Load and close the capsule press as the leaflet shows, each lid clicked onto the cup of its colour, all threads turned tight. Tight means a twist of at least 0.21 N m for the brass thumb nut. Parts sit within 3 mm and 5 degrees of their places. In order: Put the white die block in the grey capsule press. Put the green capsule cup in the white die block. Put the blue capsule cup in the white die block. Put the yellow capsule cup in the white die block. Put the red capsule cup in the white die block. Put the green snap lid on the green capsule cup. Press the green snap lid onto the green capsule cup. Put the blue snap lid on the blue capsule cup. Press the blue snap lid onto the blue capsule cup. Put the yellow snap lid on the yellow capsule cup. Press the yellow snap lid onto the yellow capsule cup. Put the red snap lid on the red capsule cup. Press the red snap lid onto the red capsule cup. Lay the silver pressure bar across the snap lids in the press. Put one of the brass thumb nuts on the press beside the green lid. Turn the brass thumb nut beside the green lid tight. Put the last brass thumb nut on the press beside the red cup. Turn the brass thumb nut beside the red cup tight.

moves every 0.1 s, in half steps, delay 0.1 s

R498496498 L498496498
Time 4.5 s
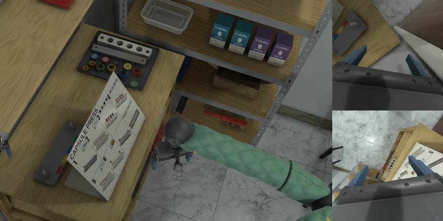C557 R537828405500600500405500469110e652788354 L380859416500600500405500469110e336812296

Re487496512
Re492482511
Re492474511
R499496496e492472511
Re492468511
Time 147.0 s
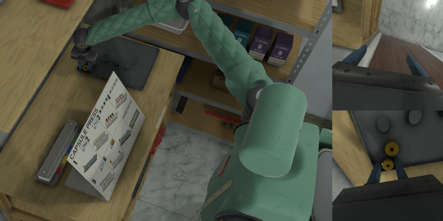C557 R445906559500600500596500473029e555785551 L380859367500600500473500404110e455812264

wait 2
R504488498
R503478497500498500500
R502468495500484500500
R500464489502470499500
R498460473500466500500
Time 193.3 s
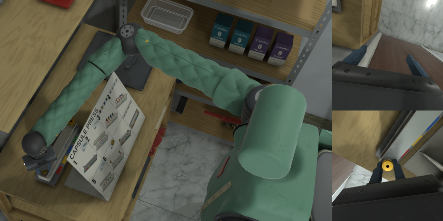C557 R420890421500600500597500524029e502791509 L380859367500600500473500404110e455812264

R503498503500602500500e496518491
R503498501500594500500
R503498501500560500500
hold
hold
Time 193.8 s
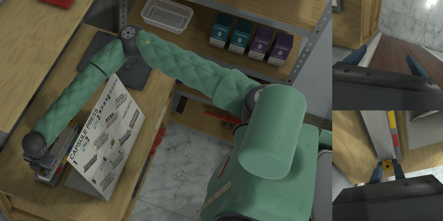C557 R420891421500600500592500460029e502793509 L380859367500600500473500404110e454812264

hold
R503498503500500500510
R503498503500500500507
hold
hold
R502496499500476500500
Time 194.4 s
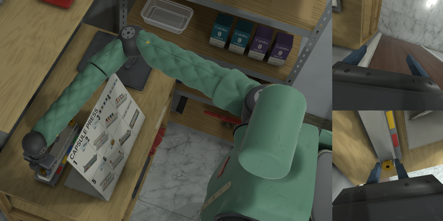C557 R420891421500600500592500460039e502793509 L380859367500600500473500404110e454812264

R502496499500436500500
R503496501500410500500
R503496501500400500500e488496486
R503496501500400500500
R501496502500400500500
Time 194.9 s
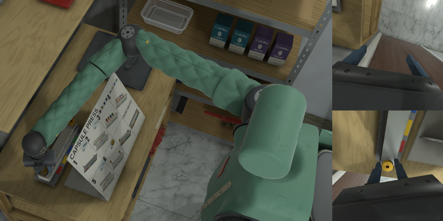C557 R420890421500600500596500528036e501791509 L380859367500600500473500404110e455812264

R503498501500398500500
R503498501500398500500e490498487
R503498501500400500500
R502496499498402501500
R504496498498400501500
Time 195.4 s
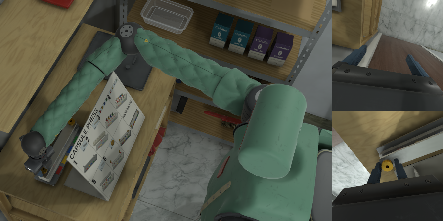C557 R420891421500600500532500595036e501789508 L380859367500600500473500404110e455811264

R503496501500400500500e491496489
R503496501500398500500
R503496501500400500500
R503498501500400500500
R503498501500398500500e489504485
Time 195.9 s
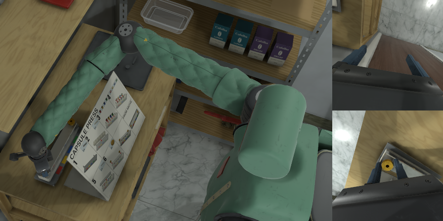C557 R420891421500600500442500581036e500787507 L379859366500600500473500404110e455812264

R503498501500398500500
R503496501498400501500
R503496501498400501500e491502489
R502496504500400500500
R501496502500424500500
